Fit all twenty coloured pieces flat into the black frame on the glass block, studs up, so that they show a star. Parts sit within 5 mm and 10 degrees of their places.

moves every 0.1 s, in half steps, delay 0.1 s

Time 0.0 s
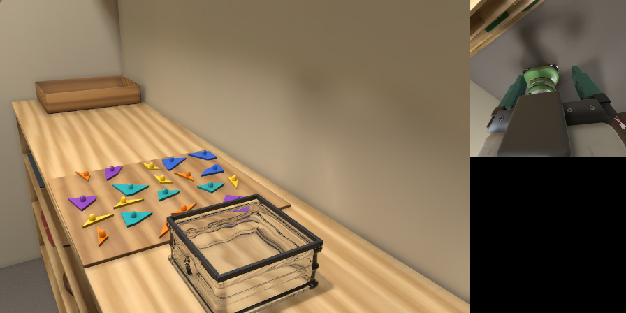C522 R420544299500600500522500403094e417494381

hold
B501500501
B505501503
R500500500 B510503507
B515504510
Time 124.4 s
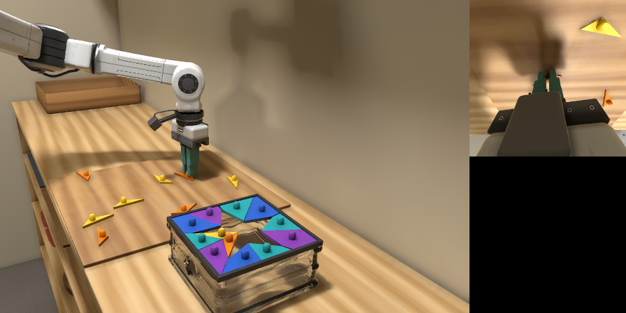C522 R476606485500600500562500422011e395530485

R504456483500496500500
R508442462500490500500e506470508
R516436430500482500500e519470505
R522440404500478500500e534478500
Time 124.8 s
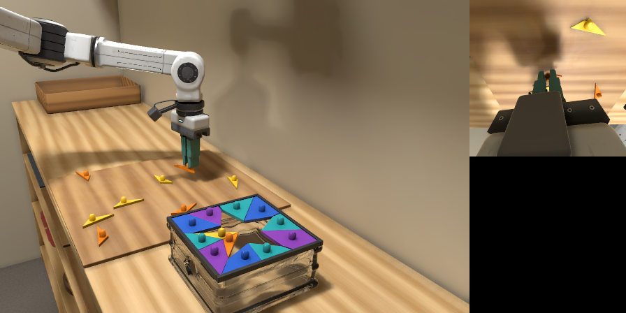C522 R476599482500600500564500423011e395526486

R526448387500474500500e546488494
R527456382499470502500e560494487
R528464378499470502500e567498482
R528468375500470500500e570500478
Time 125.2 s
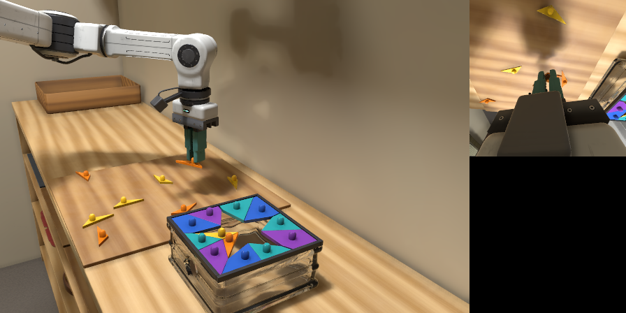C522 R482586459500600500578500438011e404523486

R526474374500470500500e577506470
R529478374500468500500e583506462
R529482374497468500500e587508455
R528486372498470499500e587508448
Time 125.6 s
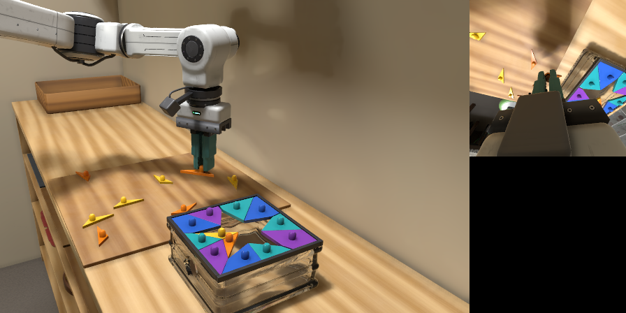C522 R487581436500600500589500454011e421523479

R528492375500470500500e587510439
R527498380500470500500e582514433
R523508397500474500500e567514438
R518514419498480499500e550512448
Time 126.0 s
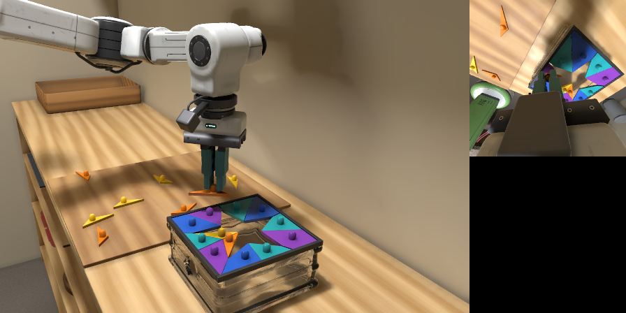C522 R495579406499600500597501478011e439525467

R512518448498488499500
R506518474498494499500
R502512491
hold
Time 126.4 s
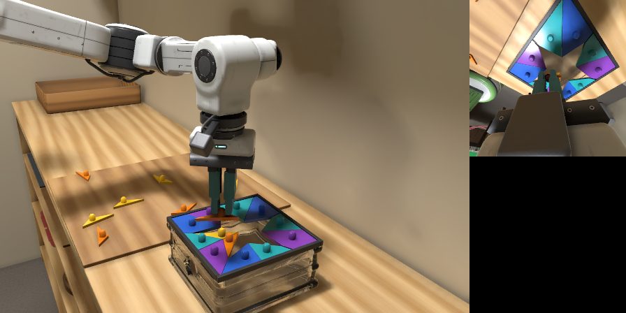C522 R497582394500600500599500488011e447528459

hold
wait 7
R500500500
R500506500
R500510500
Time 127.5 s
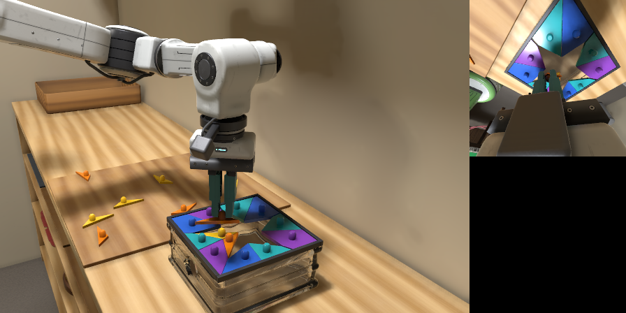C522 R498583393500600499599500488011e447528459

R500512500
R500510500
R500510500
R500510500
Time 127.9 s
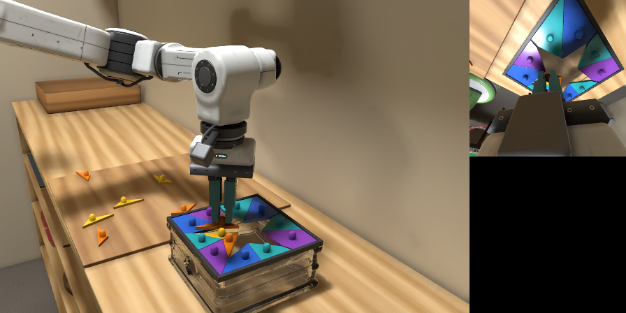C522 R497585393500600499599500488011e446530458

R500510500
R498506499
R496504499
hold
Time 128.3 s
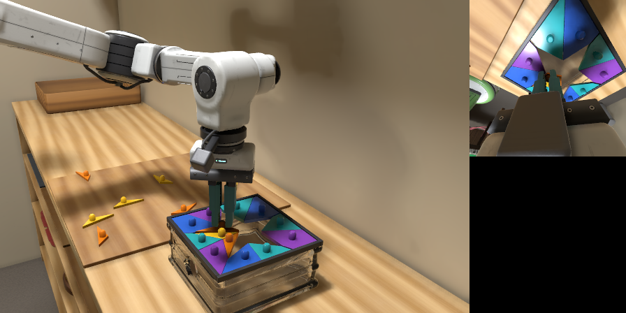C522 R497587393500600499599500488011e446531458

R498502499
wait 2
R500500500
hold
R500500500500500500511
hold
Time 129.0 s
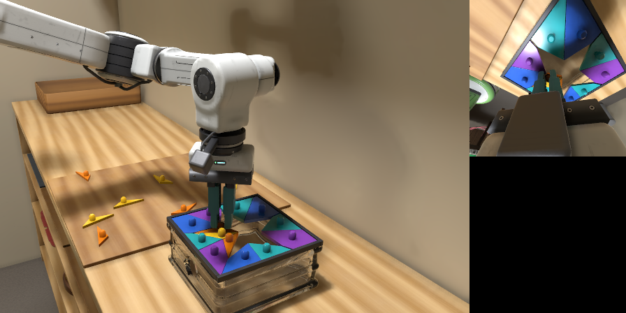C522 R497588393500600499599500488011e446531458

hold
hold
hold
hold
hold
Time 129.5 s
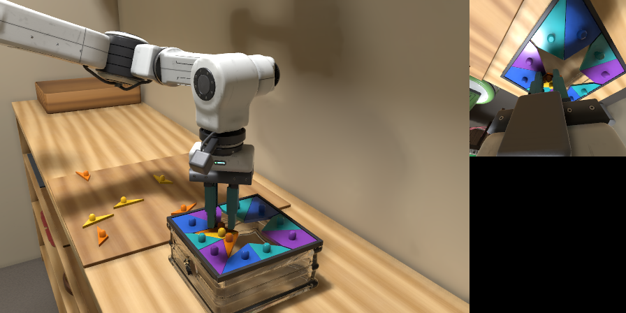C522 R497588393500600499599500488022e446531458

hold
R500488500
R497478503
R489468522500502500500
R480468549500504500500e470478540
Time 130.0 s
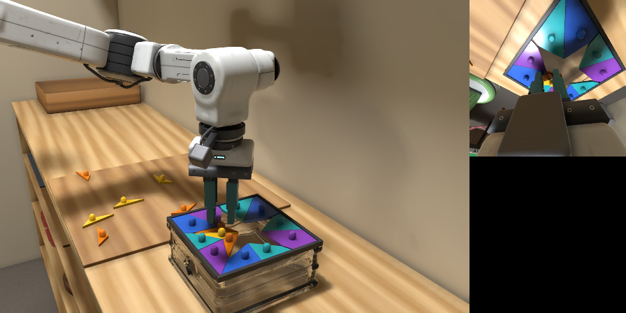C522 R497585394500600499599500488022e446530459

R468476580500506500500e446478559
R456490601500508500500
R450502614500510500500
R450508617502510501500e397498565
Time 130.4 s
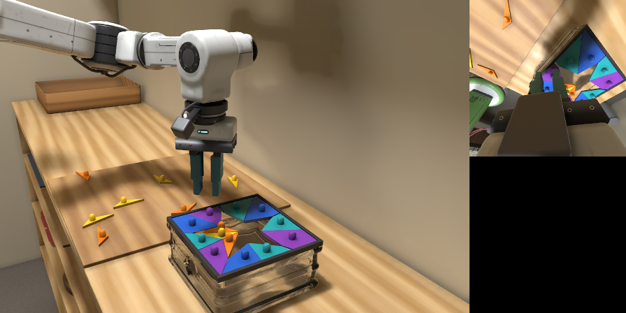C522 R489581412501600499598499483022e435527470

R450514617502510501500e396494557
R450516617502510501500e394492550
R450520617502510501500e397494540
R450522617500508500500e398498530
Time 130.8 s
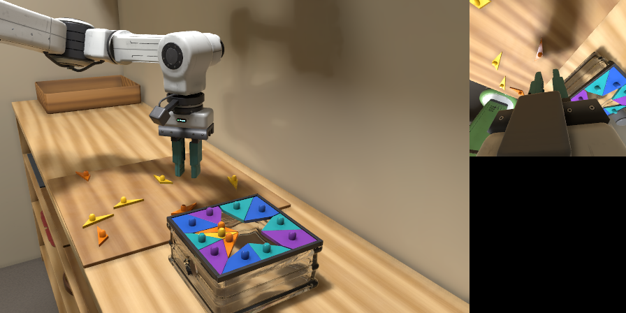C522 R478584436500600500597500475022e412526482

R450526617500508500500e401498522
R450528614502510501500e409496516
R452534611502510501500e420498509
R456538604500508500500e429502504
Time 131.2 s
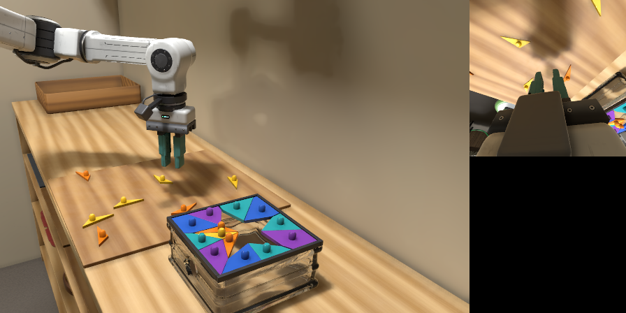C522 R469589458500600500595500469022e391526487

R463540586500506500500
R473540564500506500500
R485536534
R494526513
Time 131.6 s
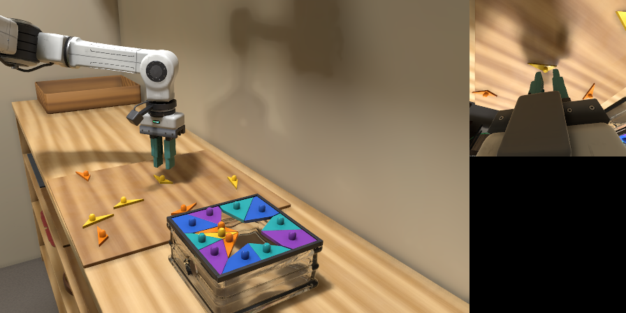C522 R461598476500600499593500464022e379528487

R499514502
R500504500
hold
hold
hold
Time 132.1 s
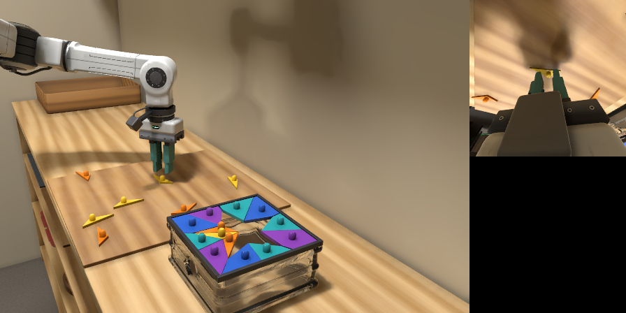C522 R460602478500600500593500464022e379529486

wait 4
R500508497
R500516497
R500518500
R500516500500500500478
